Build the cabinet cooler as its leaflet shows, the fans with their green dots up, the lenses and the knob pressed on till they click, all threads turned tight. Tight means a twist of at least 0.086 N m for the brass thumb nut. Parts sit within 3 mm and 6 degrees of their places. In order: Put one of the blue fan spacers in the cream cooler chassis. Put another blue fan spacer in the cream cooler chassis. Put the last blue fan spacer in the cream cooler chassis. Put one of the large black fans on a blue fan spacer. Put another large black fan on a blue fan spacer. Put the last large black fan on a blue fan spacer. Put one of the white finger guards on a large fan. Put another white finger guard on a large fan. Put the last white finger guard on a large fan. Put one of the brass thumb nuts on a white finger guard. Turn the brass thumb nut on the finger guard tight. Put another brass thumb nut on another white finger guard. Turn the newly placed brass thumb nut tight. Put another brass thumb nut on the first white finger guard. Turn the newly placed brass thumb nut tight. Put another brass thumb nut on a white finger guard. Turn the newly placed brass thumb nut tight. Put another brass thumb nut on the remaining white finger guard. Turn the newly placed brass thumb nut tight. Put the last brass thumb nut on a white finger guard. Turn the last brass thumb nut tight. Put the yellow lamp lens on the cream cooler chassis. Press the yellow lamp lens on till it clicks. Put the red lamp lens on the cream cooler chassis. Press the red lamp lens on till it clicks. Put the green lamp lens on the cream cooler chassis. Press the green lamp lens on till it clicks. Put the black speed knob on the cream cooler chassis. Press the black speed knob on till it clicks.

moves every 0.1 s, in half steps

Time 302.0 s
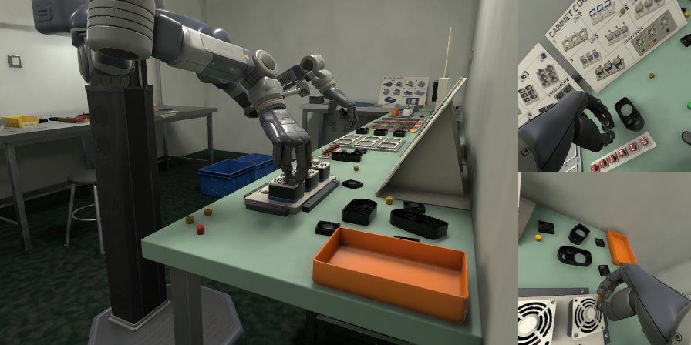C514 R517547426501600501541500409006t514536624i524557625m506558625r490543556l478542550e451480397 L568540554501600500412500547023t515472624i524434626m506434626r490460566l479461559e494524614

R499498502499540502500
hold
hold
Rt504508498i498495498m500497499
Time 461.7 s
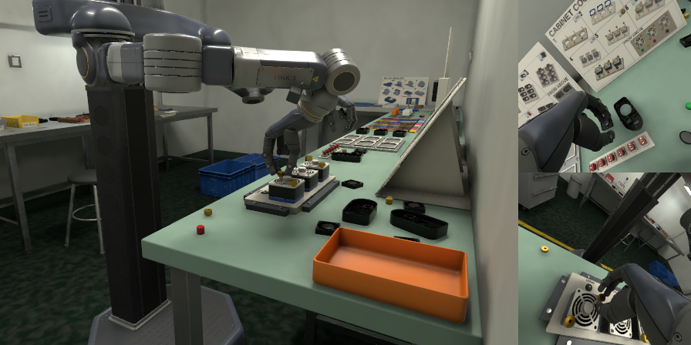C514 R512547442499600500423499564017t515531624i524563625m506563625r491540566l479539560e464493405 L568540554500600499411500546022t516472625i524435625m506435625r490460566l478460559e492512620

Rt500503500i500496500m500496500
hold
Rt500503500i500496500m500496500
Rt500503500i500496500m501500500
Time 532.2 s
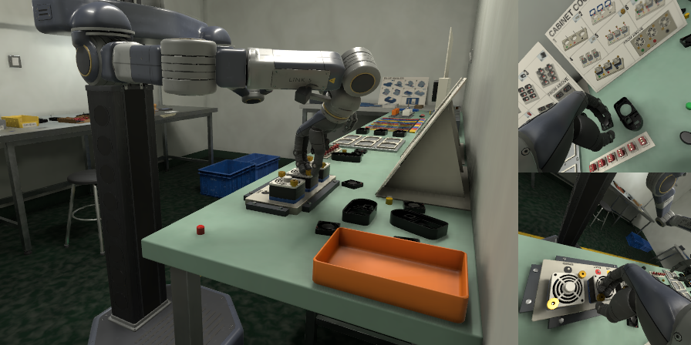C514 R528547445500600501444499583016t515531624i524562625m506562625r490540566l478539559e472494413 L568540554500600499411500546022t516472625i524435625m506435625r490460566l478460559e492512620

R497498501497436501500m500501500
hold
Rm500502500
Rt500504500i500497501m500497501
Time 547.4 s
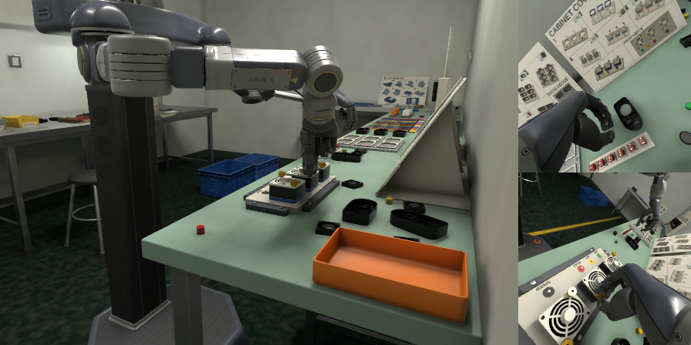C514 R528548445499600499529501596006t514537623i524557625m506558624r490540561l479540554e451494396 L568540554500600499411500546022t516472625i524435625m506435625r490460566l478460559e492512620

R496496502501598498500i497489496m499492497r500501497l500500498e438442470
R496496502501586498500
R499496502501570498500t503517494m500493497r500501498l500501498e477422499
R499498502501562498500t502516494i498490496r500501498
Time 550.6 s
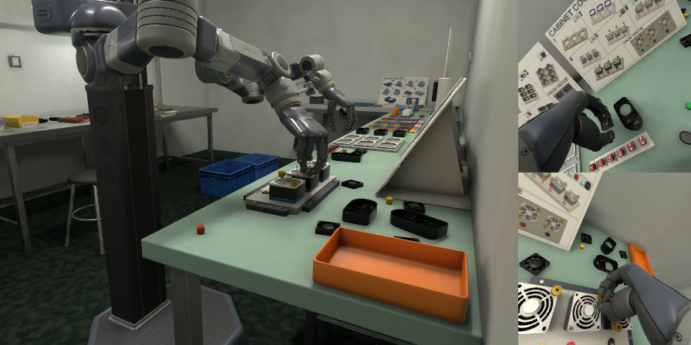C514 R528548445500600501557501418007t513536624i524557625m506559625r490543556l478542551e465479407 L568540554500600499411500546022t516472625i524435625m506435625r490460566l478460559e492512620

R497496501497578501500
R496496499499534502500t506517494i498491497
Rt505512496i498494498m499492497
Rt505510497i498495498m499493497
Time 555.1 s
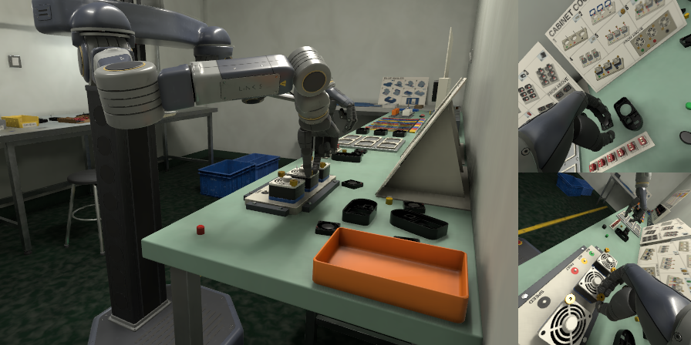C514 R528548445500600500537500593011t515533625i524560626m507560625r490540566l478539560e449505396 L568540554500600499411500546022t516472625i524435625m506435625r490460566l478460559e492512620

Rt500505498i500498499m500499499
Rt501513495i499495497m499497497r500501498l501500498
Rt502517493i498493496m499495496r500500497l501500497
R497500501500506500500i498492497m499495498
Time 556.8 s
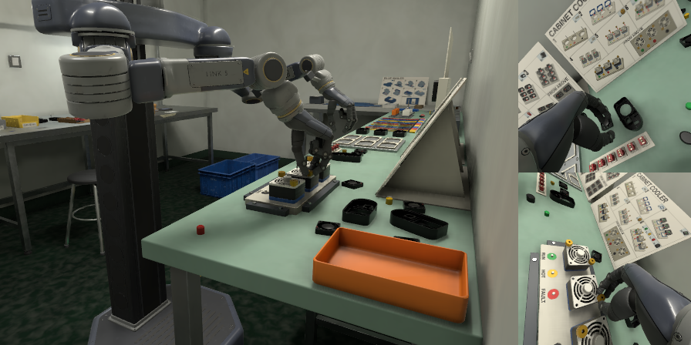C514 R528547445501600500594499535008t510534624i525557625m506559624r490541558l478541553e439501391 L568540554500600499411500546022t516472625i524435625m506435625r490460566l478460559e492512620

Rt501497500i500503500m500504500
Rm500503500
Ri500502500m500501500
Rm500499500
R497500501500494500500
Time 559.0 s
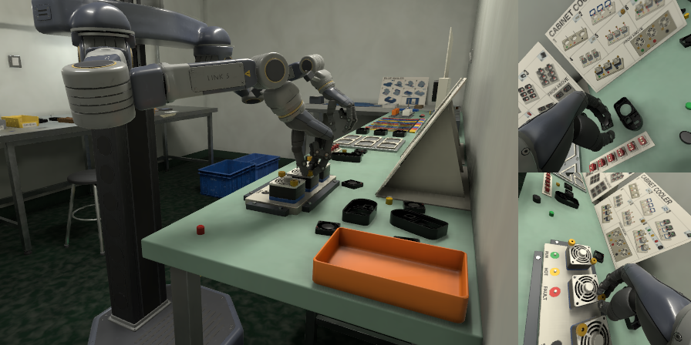C514 R527548445499600500595501531006t511536624i524555625m507559625r491540561l479540555e439506392 L568540554500600499411500546022t516472625i524435625m506435625r490460566l478460559e492512620

R500498500500580500500t507517495i498493498l500500498e530576535
R499496497499548497500i499494498r500500497l500501498
R499498497498516499500t509516495i499495498m500491496r500501497l500501498
Rt509515495i499496498m500493497l500501498
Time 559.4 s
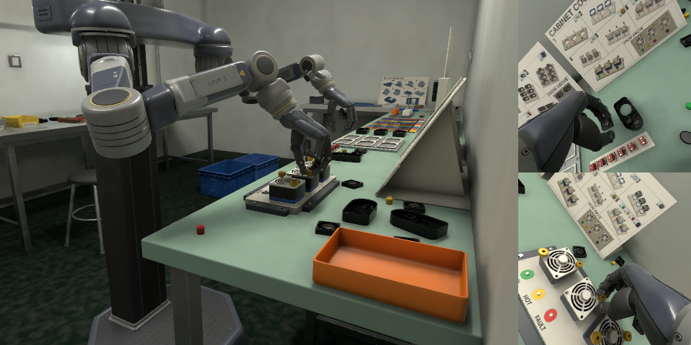C514 R528548445500600500600500494006t511536624i524554625m506559625r491540558l479540553e443516397 L568540554500600499411500546022t516472625i524435625m506435625r490460566l478460559e492512620

Rt509513496i499498499m500494497
Rt509511497m499494498r499501499l500501499
R498498499500524500500m499493497
R498498499499568502500t506511497r499502499
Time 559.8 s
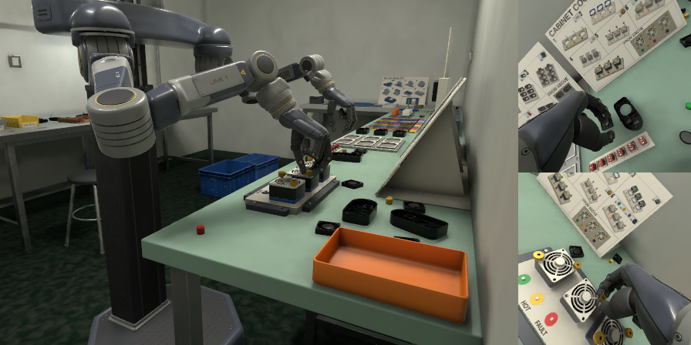C514 R528548445500600500598500480006t517536624i524555625m506560626r490541556l478542551e444516397 L568540554500600499411500546022t516472625i524435625m506435625r490460566l478460559e492512620

R499500497499600502500t502510497m500492497
R499498497500610500500t502509497m500493497e589498558
R498498499500586500500t503510497
R497498498497542501500t501509497i499499500
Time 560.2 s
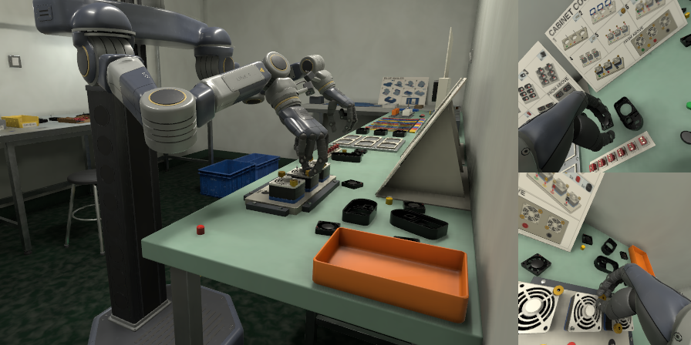C514 R528547446500600500564500423005t516536624i524553624m506560626r490543556l478542551e460516408 L568540554500600499411500546022t516472625i524435625m506435625r490460566l478460559e492512620

Rt501507498i500501501
Rt501508497i500501500
R495500497t502509497i500500499m499491496
Rt501505499i499500500m500496499
Rt500500501i500500501m501500500
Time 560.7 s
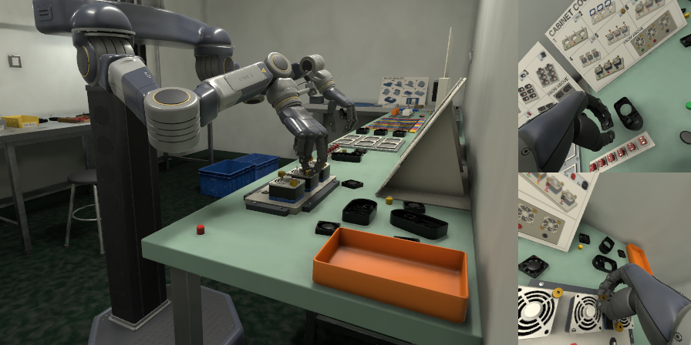C514 R528547446500600500562500422006t516536624i523554624m507561626r490543556l478542551e462516409 L568540554500600499411500546022t516472625i524435625m506435625r490460566l478460559e492512620

Rt500498500i500502501m500502500
Rt500497500i500503500m500503500
Rt500496500i500505500m499503500
Rt500497500m500503500
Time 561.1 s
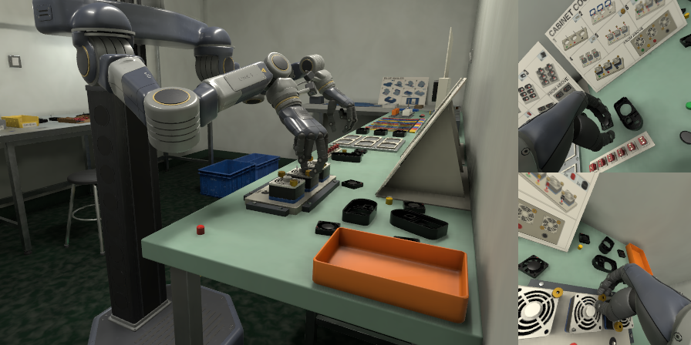C514 R528547446500600499562500422013t516532625i524558625m507564626r490543556l478542551e462516409 L568540554500600499411500546022t516472625i524435625m506435625r490460566l478460559e492512620

Ri500504500m500500499
hold
Ri500501500m500499500
Ri500502500r500499501l500499501
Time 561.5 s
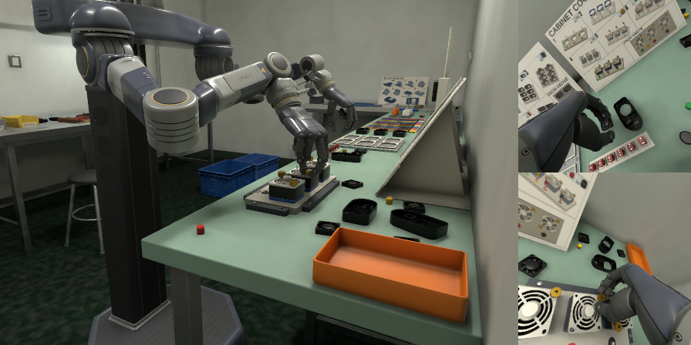C514 R528547445500600499562500422015t516531625i524560625m507564626r490543556l478542551e462516409 L568540554500600499411500547022t516472625i524435625m506435625r490460566l478460559e492512620

R498498499502474501500r500497503l500499504
R498500499502430501500i500502501m500499500r500498506l500499503e444496455
R497500498503402499500t499499500r500499504l501498506
R494498498501392498500r500500503l500500503e416502450
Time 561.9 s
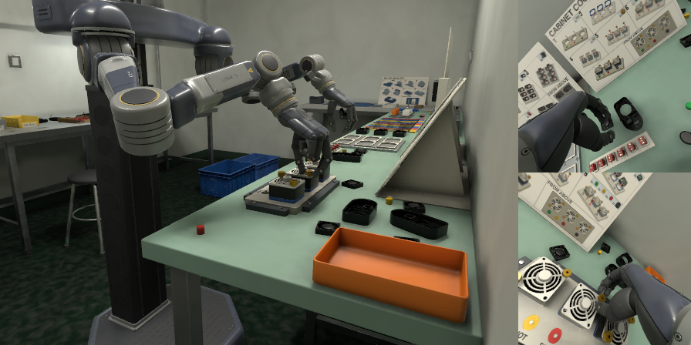C514 R528548445499600500594501466016t515531625i524562626m507563626r490540561l478539556e452516401 L568540554500600499411500546022t516472625i524435625m506435625r490460566l478460559e492512620

R496496499502414497500r500500502l500500503
R498496499502460497500r500500502l500500502
R500498500501490498500r500500502l501499502
Rr500500502l501500501
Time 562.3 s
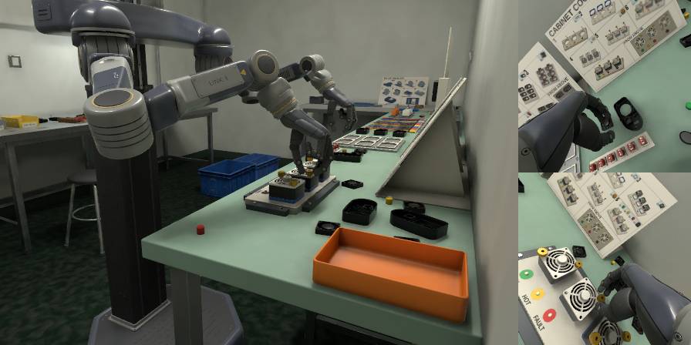C514 R528547445500600500600500494017t515531625i524562626m507563626r490540564l478539559e443516397 L568540554500600499411500546022t516472625i524435625m506435625r490460566l478460559e492512620

Rt500506500i500494500m500494500r500500503l501500501
Rr500500502
hold
Rt500504498i499498498m499498498
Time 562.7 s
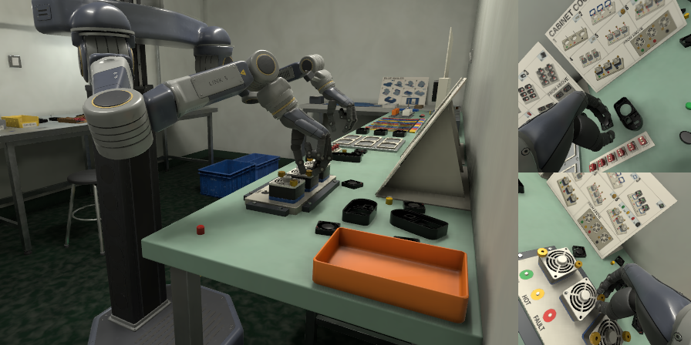C514 R528547445500600500600500494010t515533625i524557626m507559626r490540566l479539560e443516397 L568540554500600499411500546022t516472625i524435625m506435625r490460566l478460559e492512620

Rt501510496i499496498m499496497r500501498l500500498
Rt501512496i499495498m499495497r500500497
R497500501500526500500t501514495i499494498m500494497l501500497
R497500501500570500500r500500497e550492522
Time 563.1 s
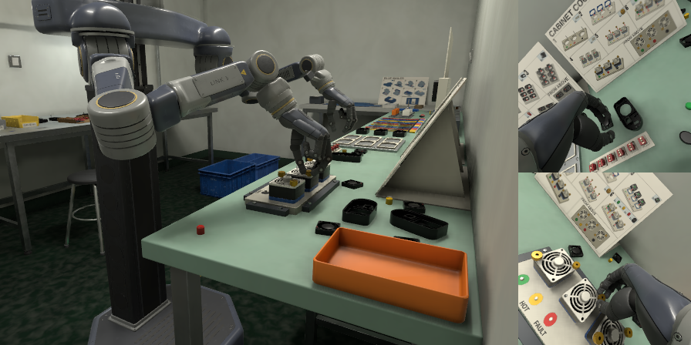C514 R528548445500600501598501478007t515536624i524557625m506558625r490540563l479539557e445517398 L568540554500600499411500546022t516472625i524435625m506435625r490460566l478460559e492512620

R499500502499598502500t501515495i499493497m500494497r500500497l501501498
R500498500499608502500t503516494i498492497m500492496l500500498
R498498499498586499500t505518493i498492497m499490495r500500497l500500498e569498552
R497498498498540499500t508520493m499489495l500500498
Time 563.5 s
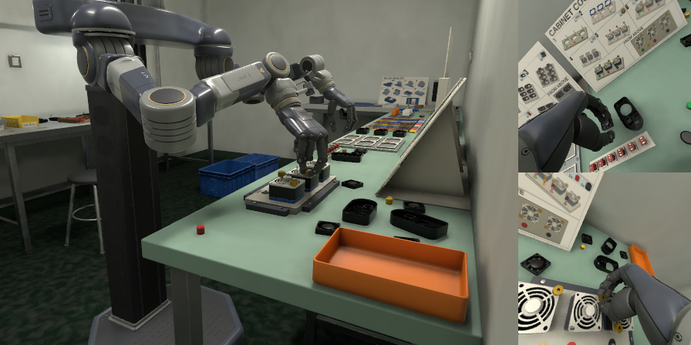C514 R528548446500600500564500423005t509537623i523554624m506560625r490540560l479540555e460516408 L568540554500600499411500546022t516472625i524435625m506435625r490460566l478460559e492512620

Rt510519493m499488495r500501497l500501498
R497498498499502502500t511519493l500501498
R497498498t511518494i499494498r500501498l500501498
hold
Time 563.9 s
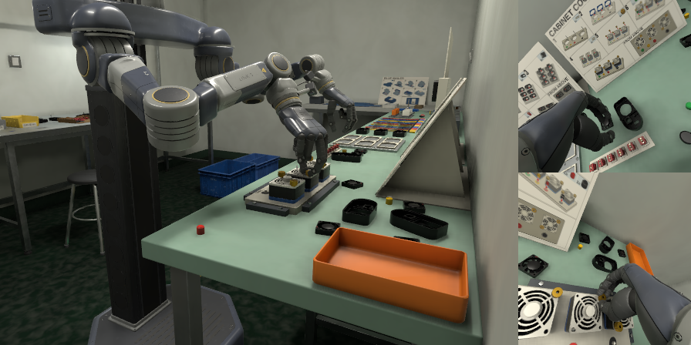C514 R528548446500600500562500422005t510537623i524554624m506559625r490541558l478541552e462516409 L568540554500600499411500546022t516472625i524435625m506435625r490460566l478460559e492512620

Rt506509498i499497499m499494498
Rt499500500i499500500m499500500r500500501l500500501
R497498498t499499500i499502500m500502500
Rt500498500i500503500m501503500
Rt501497500i500504500m501503500
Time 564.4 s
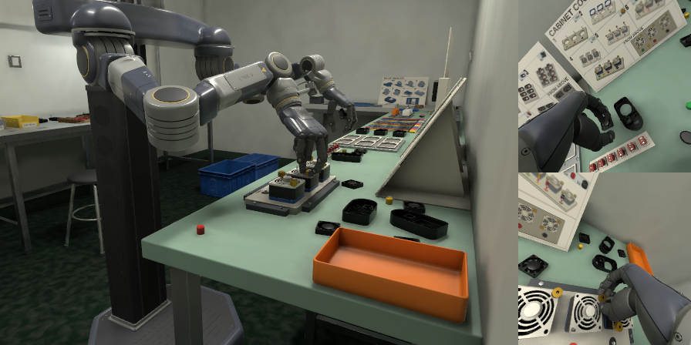C514 R528547446500600500562500422009t509535624i524556625m506562625r490541558l478541553e462516409 L568540554500600499411500546022t516472625i524435625m506435625r490460566l478460559e492512620

hold
Rm500501500
hold
R497490501t502496500i500505500m500503500r500500502l500500502 L499500504500492500500
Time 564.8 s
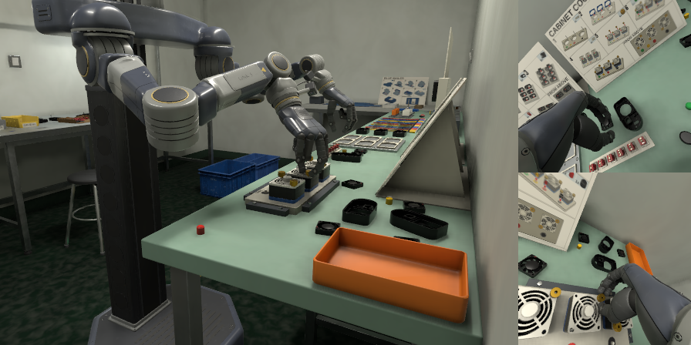C514 R528547445500600500562500422014t510532624i524559625m507563625r490541558l478541553e462516408 L568540554500600499411500547022t516472625i524435625m506435625r490460566l478460559e492512620

R495472497500498500500t503495500i500506500r500499504 L502502511500478500500
R484462482500494500500t504496501l501498503 L504504515500470500500
R468468459501492498500i500503501l501498503 L505504518501466498500
R452478439501490498500t502499501r500500502l500499502e434498451 L503504517501466498500e503494499
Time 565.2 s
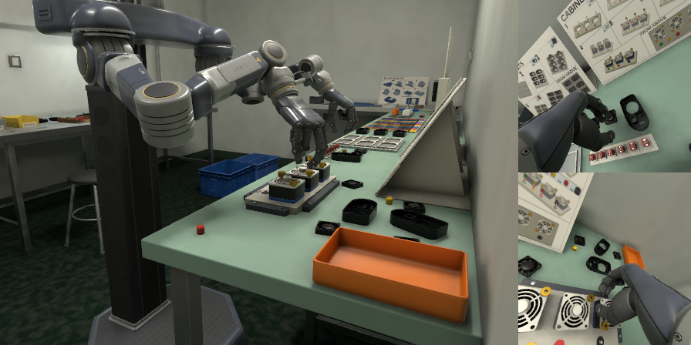C514 R524541441500600500565500424023t513528624i524565625m507566626r490540562l479539556e458514405 L569541558500600499404500527022t516472625i524435625m506435625r490460566l478460559e492513620

R441488426500488500500r500500502l500500503e415502447 L504504515500466500500
R437494421500488500500t501500500r500500502l500500502e402510453 L505504518500464500500
R437496421500488500500r500500502e394512460 L505506518500464500500
R437496418500486500500r500500502l501500501e388512470 L505506518500466500500
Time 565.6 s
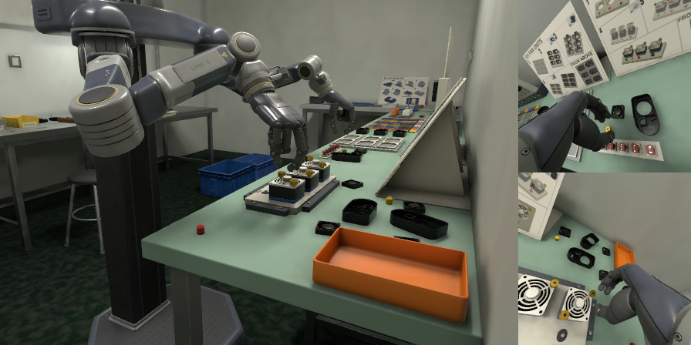C514 R512539424500600500572500430024t515527625i524566626m507566626r490540564l478539559e437515394 L570543561500600499400500500022t516472625i524435625m506435625r490460566l478460559e493512620

R437498418500486500500e385514480 L505506518503466499500
R436498420500488500500e387512491 L505506518503466499500
R437496421500488500500e392512502 L505508518500466500500
R437496421500488500500e398512511 L506510516500466500500
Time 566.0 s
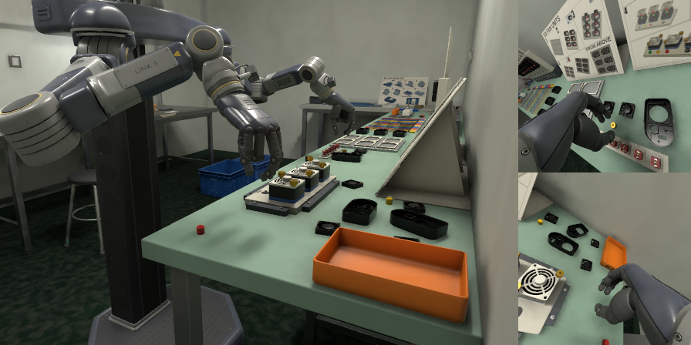C514 R498539406500600500578500438024t515528625i524566626m507566626r490540566l479539559e411518391 L572545565500600499403500474022t516472625i524435625m506435625r490460566l478460559e497512618

R437498421500488500500e404512517 L506510516500466500500
R437498418500488500500e414510524 L503508517500466500500
R437496418500488500500e424508526 L504510515500466500500
R437496421500488500500e436506527 L504514512502466501500
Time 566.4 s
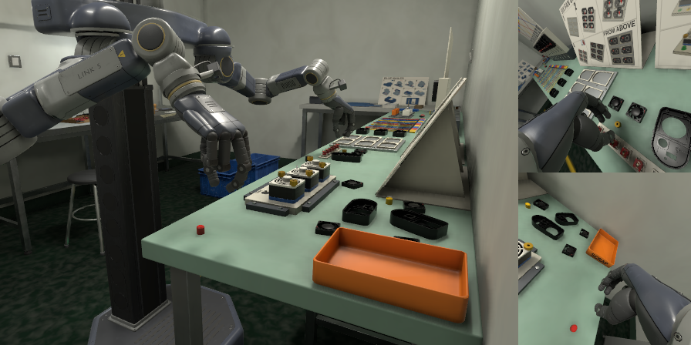C514 R484538388500600500584500446024t515528625i524566626m507566626r490540566l479539559e391521396 L573547569500600499414500450022t516472625i524435625m506435625r490460566l478460559e501513615

R439498422500488500500e447504525 L502516511502466501500
R448502434500488500500e462504520 L502512508501472498500
R464510454500492500500e475506515 L499508504500484500500
R478510475499496502500 L499502502500494500500
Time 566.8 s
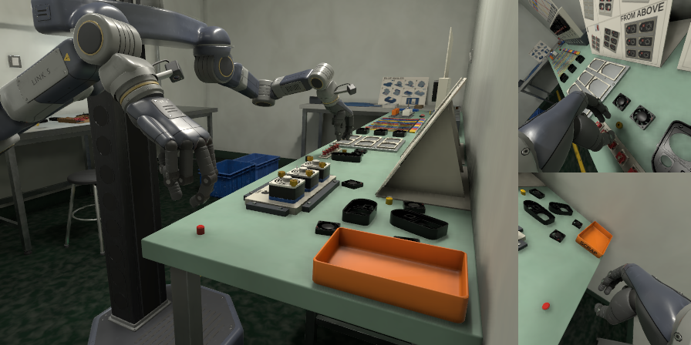C514 R474539374500600501588500453024t515528625i524566626m507566626r490540566l479539559e382522401 L574550571500600500426500433022t516472625i524435625m506435625r490460566l478460559e504514612

R491506492 L499500502500498500500
hold
R499498502
hold
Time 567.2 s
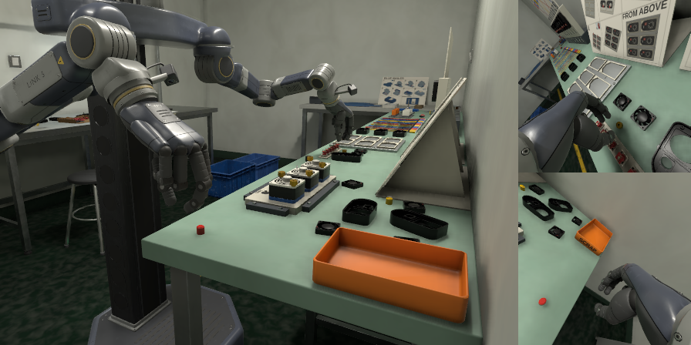C514 R473540372499600500588501453024t515528625i524566626m507566626r490540566l479539559e381522401 L574550571500600500426500432022t516472625i524435625m506435625r490460566l478460559e505515612

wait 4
R499500502
hold
hold
R499498502
hold
L500502500
L505518496
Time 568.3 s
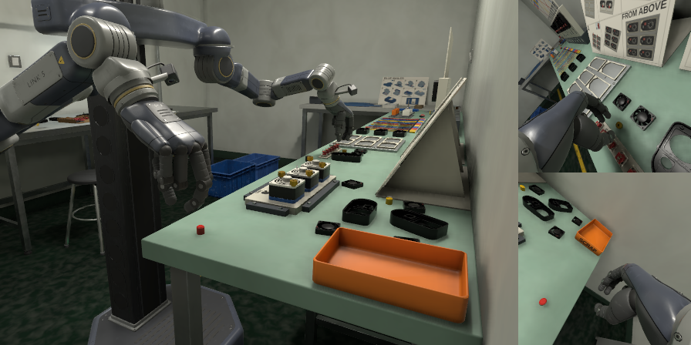C514 R473540373499600500588501453024t515528625i524566626m507566626r490540566l479539559e381522401 L574551570500600500426500433022t516472625i524435625m506435625r490460566l478460559e505515612

L512534493
L511540495
L504538498
L499528502
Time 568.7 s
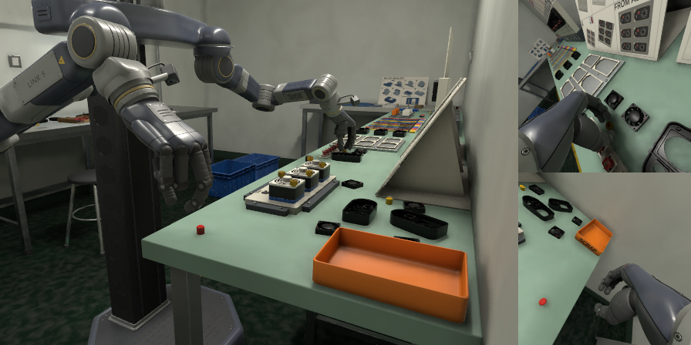C514 R473540373499600500588501453024t515528625i524566626m507566626r490540566l479539559e381522401 L576559569500600500426500433022t516472625i524435625m506435625r490460566l478460559e505519610

L499518502
L499508502
hold
Lt499495500i500504500m500503501
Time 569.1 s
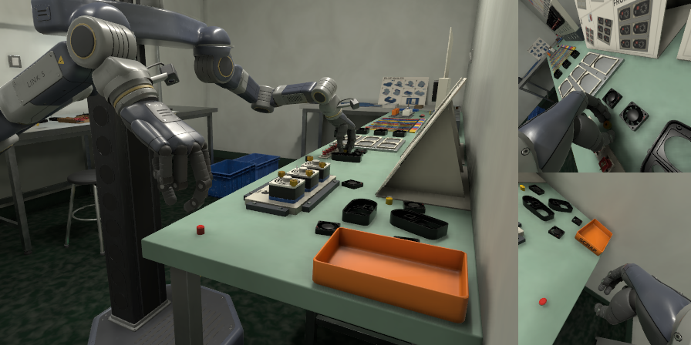C514 R473540373499600500588501453024t515528625i524566626m507566626r490540566l479539559e381522401 L576561569500600500426500433022t516472625i524435625m506435625r490460566l478460559e504520610

Lt499494500i500505500m500504501
Li500505500m500505500
L499502502t500493499i500505500m500506499
Lt500497499i500501500m500502499
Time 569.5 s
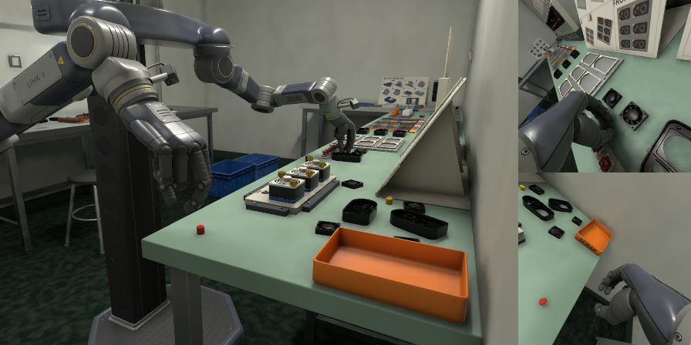C514 R473540373499600500588501453024t515528625i524566626m507566626r490540566l479539559e381522401 L576561569500600500426500433011t515467625i524441626m506441625r490460566l478460559e504520610

Lt501492498i499503499m500503499r500500499l501500499
Lt501488496i499504498m500505498r500500497l501500498
Lt501485495i499507498m500507497l501500497
Lr500500497
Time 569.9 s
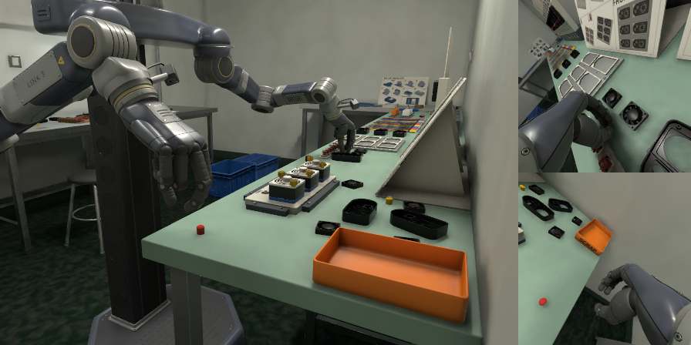C514 R473540373499600500588501453024t515528625i524566626m507566626r490540566l479539559e381522401 L576561569500600500426500433007t515464624i524442625m507441625r490460564l479460557e504520610

Li499506498r500500497l500500498
Lr500500497l500500498
Lr500500497l500500498
Lr500500497l500499498
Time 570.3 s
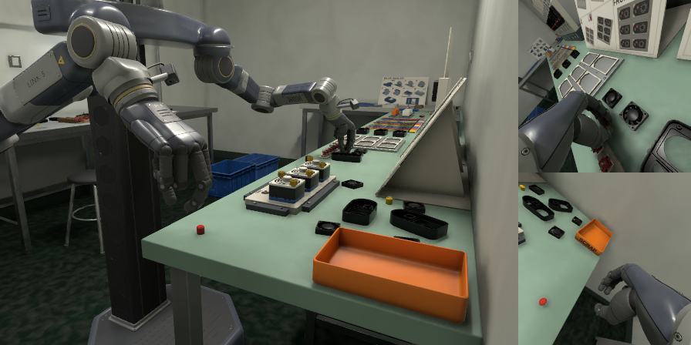C514 R473540373499600500588501453024t515528625i524566626m507566626r490540566l479539559e381522401 L576561569500600500426500433007t515464624i524442625m507442625r490460560l479460555e504520610

L499494502
L499472502t500488496r500499497l500499498e508482503
L497446498500502500500e514468505
L491438484500504500500e519468501
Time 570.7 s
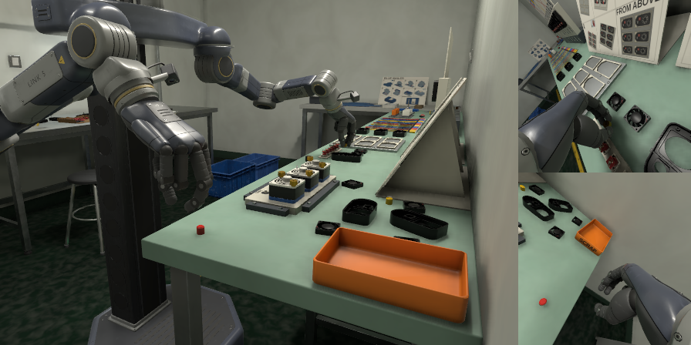C514 R473540373499600500588501453024t515528625i524566626m507566626r490540566l479539559e381522401 L576554569500600500426500433007t515464624i524442625m507441625r490459557l478459552e505517611

L483442469500506500500r499499499l500499498
L469456443500508500500
L457472418500508500500e541488468
L453484405500508500500r500498499e552468463
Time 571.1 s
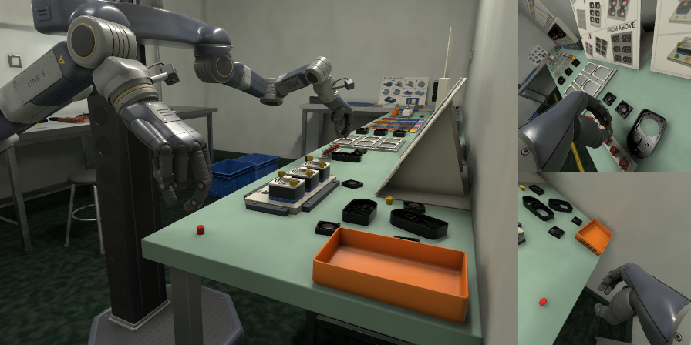C514 R473540373499600500588501453024t515528625i524566626m507566626r490540566l479539559e381522401 L569545554500600500422500438007t515464624i524442625m507441625r490458556l478458551e512513607

L450490403500510500500e556442463
L449494405500510500500e558428457
L449494405499510502500e558428443
L450494403499510502500e558426426
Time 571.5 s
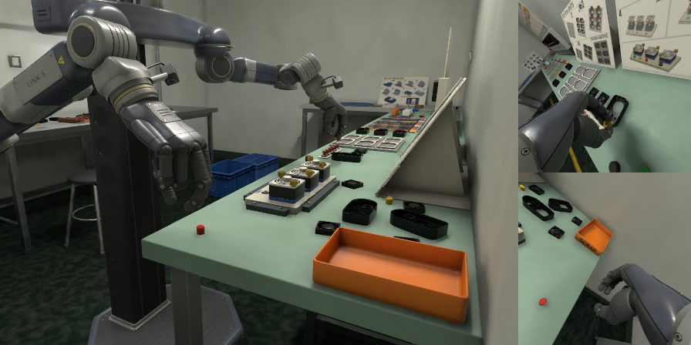C514 R473540373499600500588501453024t515528625i524566626m507566626r490540566l479539559e381522401 L558544532500600500417500444007t515464624i524442625m507441625r490457556l478458551e525499597

Re503502499 L451494404499508502500e553428415
L451492404499508502500e544426407
L449492405500510500500e535428398
L449494405500510500500e524430390
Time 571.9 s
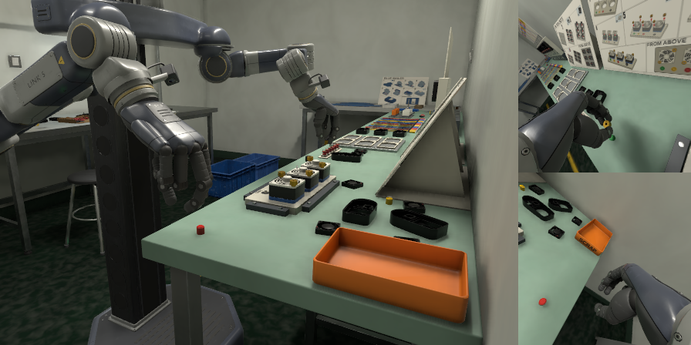C514 R473540373499600500588501453024t515528625i524566626m507566626r490540566l479539559e382522401 L547543511501600500414501450007t515464624i524442625m507442625r490457556l478458551e535482576

L450494406499510502500e510432386
L451492404499510502500e499438388
L451492404499510502500e495468390
L450492406499508502500e493498396
